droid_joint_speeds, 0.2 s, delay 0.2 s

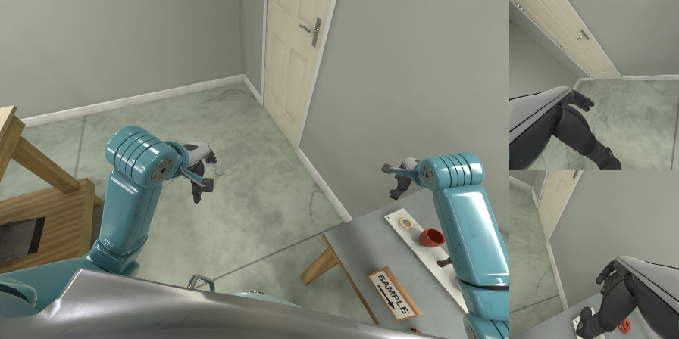R joints 17 28 -9 109 9 -88 38, 485 -340 181, 0 0 -100, 91 -42 0, 33, tips 16 14 110, 15 81 112, 6 44 74. L joints 15 15 -19 143 5 -115 26, 368 180 268, 0 0 -100, -100 0 0, 96, tips 15 12 123, 21 -106 124, 4 -106 125. Torso joints 426. Base. Camera 107 12 675, 60 10 -80, 16 -99 0

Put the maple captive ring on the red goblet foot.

[-0.19, -0.11, 0.23, -0.47, -0.34, 0.30, 0.46, 0.78, 0.000, 0.040, -0.006, 0.004, -0.038, -0.005, 0.000, 0.004, -0.020, 0.00, 0.00, 0.00, 0.00, 0.00, 0.00, 0.00, 0.00, 0.000, 0.000, 0.000, 0.000, 0.000, 0.000, 0.000, 0.000, 0.000, 0.000, 0.000, 0.000, 0.00]
